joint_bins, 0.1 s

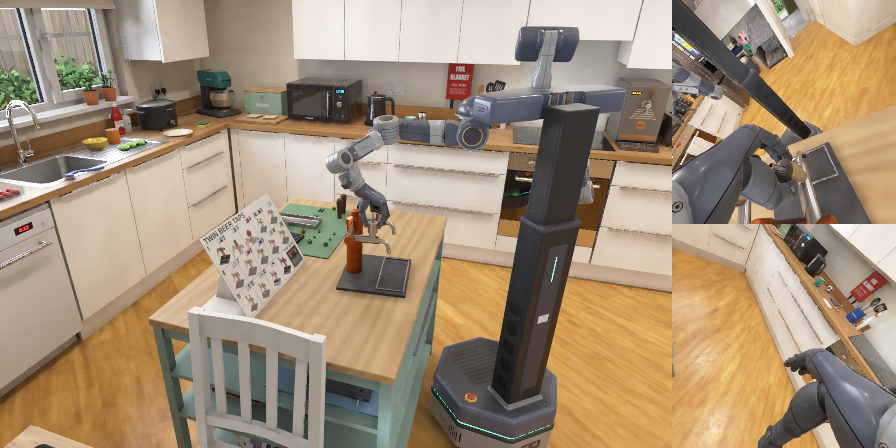R joints 95 24 -44 122 46 -105 -24, 330 -404 256, 0 0 -100, 100 0 0, 96, tips 15 -12 123, 21 106 124, 4 106 125, -13 107 122, -28 104 102. L joints 53 87 98 67 -120 -103 124, 52 586 245, 0 0 -100, 41 91 0, 26, tips 15 -25 124, 24 -65 126, 6 -66 125, -10 -40 62, -21 -39 56. Torso joints 689. Base. Camera -1194 1184 877, 85 -32 -42, -35 -94 0

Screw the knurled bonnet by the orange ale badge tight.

128 129 128 128 129 127 129 255 128 128 128 128 128 128 128 128 128 128 128 128 128 128 128 114 127 126 142 124 147 97 29 128 128 128 128 128 128 128 128 128 128 128 127 128 128 128 127 128 128 128
